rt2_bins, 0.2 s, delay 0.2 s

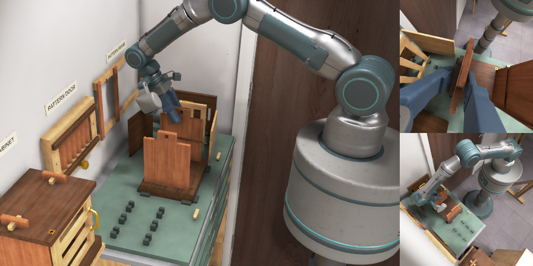R 599 63 217, -45 -21 -87, -42 91 -1, 26. Base. Camera -259 1067 967, 51 -68 -52, -78 -62 5

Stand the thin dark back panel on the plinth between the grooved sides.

0 144 131 149 133 127 137 180 128 128 128
